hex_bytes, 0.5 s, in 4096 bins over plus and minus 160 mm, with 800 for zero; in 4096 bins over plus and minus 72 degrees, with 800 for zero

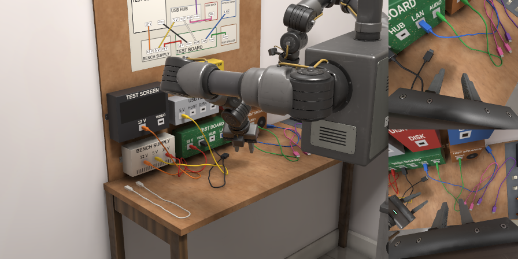R 279 564 1843, -19 97 18, 70 0 72, 26. L 152 717 1748, 17 82 55, 95 0 -30, 40. Base. Camera 780, -1 35 94, 100 2 0

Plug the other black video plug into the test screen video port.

800800800800800800C438CE4C484E8D58016CBA2E800800800
